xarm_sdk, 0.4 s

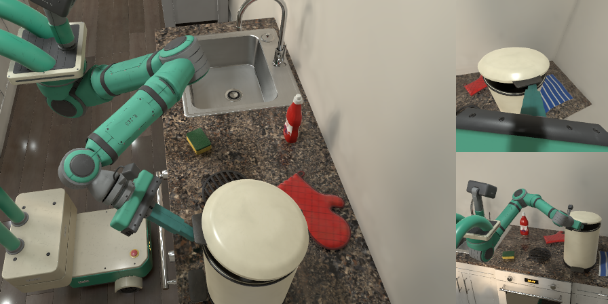R 378 -559 1302, 74 -38 -56, -45 -89 0, 0. Camera 392 -928 2085, 10 59 -80, 99 -17 1
arm.set_servo_cartesian([378.1, -558.7, 1302.0, 179.7, -56.2, -26.7])
arm.set_gripper_position(0)

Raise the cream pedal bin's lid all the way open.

arm.set_servo_cartesian([411.8, -558.1, 1383.9, 179.6, -57.5, -29.1])
arm.set_gripper_position(2)
